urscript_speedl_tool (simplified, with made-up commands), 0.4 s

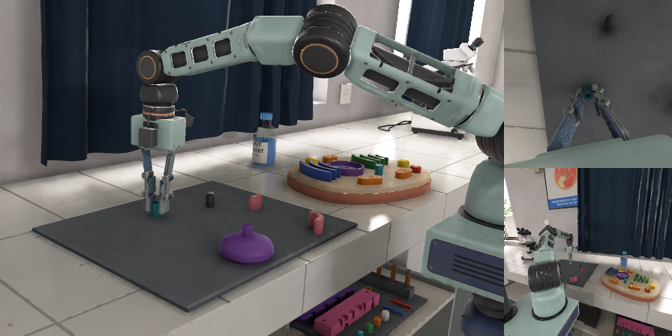R -180 361 1054, -1 100 0, 93 1 -36, 18. Base. Camera 400, 1 25 97, 100 -5 0

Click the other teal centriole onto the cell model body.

speedl(in_tool([0.000, -0.001, -0.017, 0.00, 0.00, 0.00]), a=5)
rq_move(255)
set_base([0.000, 0.000, 0.000])
